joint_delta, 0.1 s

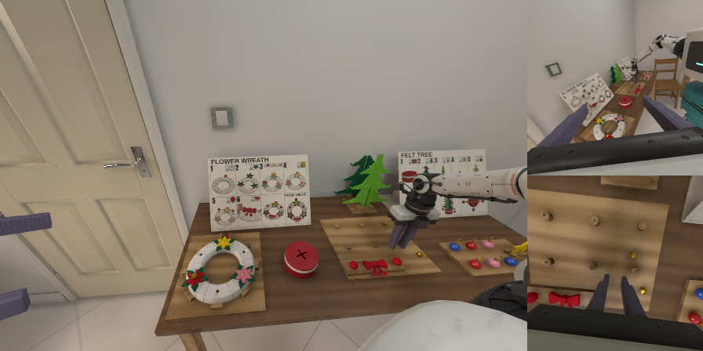R joints 41 102 -79 74 -68 57 0, 228 -706 817, 0 0 -100, -56 -83 0, 28. L joints 42 36 -9 107 -68 86 -38, 437 97 1164, 3 -96 -28, -100 -2 -3, 128. Torso joints 371. Base. Head -36 30. Camera 143 -53 1365, 70 -51 -50, -59 -81 0

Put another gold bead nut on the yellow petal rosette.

R510510551476489568487500 L501500499500500500500500 B500500500 E500500
